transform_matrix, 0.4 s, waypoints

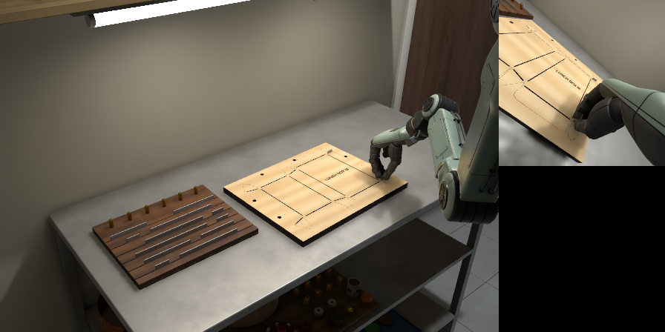R 518 -259 40, 0 -1 -100, 99 12 0, 0, tips 19 47 148, 31 65 149, 8 64 150, -14 52 68. Camera -299 771 798, 71 -49 -50, -57 -82 -1
matrix: -0.119 0.993 0.000 0.518 0.993 0.119 -0.010 -0.259 -0.010 -0.001 -1.000 0.040; gripper: 0.000; thumb: 0.019 0.047 0.148; index: 0.031 0.065 0.149; middle: 0.008 0.064 0.150; ring: -0.014 0.052 0.068

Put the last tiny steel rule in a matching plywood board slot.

matrix: -0.118 0.993 -0.002 0.519 0.993 0.118 -0.002 -0.260 -0.002 -0.002 -1.000 0.037; gripper: 0.001; thumb: 0.020 0.046 0.148; index: 0.031 0.067 0.149; middle: 0.009 0.066 0.150
